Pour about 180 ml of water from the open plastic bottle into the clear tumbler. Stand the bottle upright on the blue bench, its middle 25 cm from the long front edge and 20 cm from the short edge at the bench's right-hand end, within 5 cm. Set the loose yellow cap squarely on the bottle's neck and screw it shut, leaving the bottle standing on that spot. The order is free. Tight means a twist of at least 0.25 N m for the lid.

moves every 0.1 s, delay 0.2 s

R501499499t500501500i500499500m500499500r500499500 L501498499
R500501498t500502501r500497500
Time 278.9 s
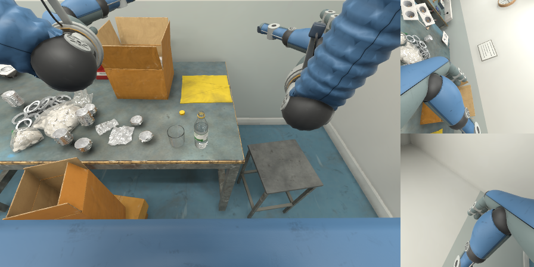C551 R566542387476498597597494524154t526483696i537667699m507668700r478668694e561450298 L434532391530495595591471470154t526517696i537333699m507332700r478331694e377459291

R498506498499499500500t500512503i500492502m500493500r500493500
R494514498497498499500t500509501i500492501m500495500r500495500
R490522498495496498500t500505501i500493501m500495500r500495500 L501499498
R485533497492494497500t500507500i500490500m500489500r500488500
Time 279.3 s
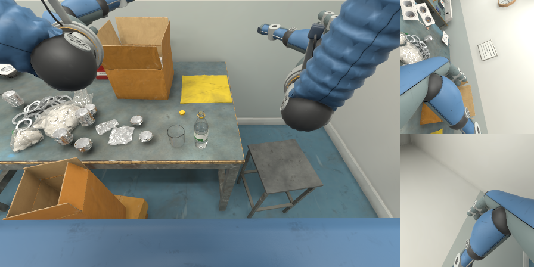C551 R565543387475498597597494524147t526489698i537661700m507663700r478663694e561450299 L434532391530495595591471470154t526517696i537333699m507332700r478331694e377459291

R480542496490493497500t500506500i500489500m500488500r500488500
R476549495489492496500i500490500m500488500r500488500
R474554494488491496500i500491499m500488500r500488500e482527526
R473556493488490496500t500504498i500490499m500488500r500488500e480529525
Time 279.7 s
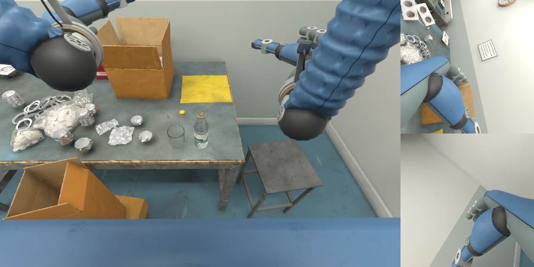C551 R560555386470507595595494531124t527499701i537647700m507651700r478650694e559454303 L434533391530495595591471470154t526517696i537333699m507332700r478331694e377459291

R473557492487490496500t500509499i500489500m500488500r500488500
R473558490487490495500t500511500i500494500m500489500r500495500
R473557488488490495500t500512500i500495500m500495500r500495500
R473557486488490496500t500512500i500496500m500496500r500496500e504535529
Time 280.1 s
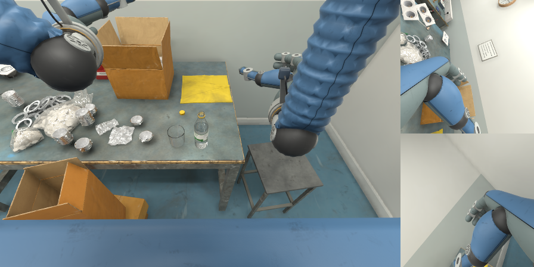C551 R549576384459522589590494543100t527507698i537634700m507634700r478634694e551466313 L434533391530495595591471470154t526517696i537333699m507332700r478331694e377459291

R473557485489490496500t500503500r500497500e508537530
R475557482489490496500t500511500i500491500m500494500e503537527 L502498499
R476557480489490496500t500502500i500498500m500499500e497539523
R476556476490490496500t500512499i500495499m500498499e506542526
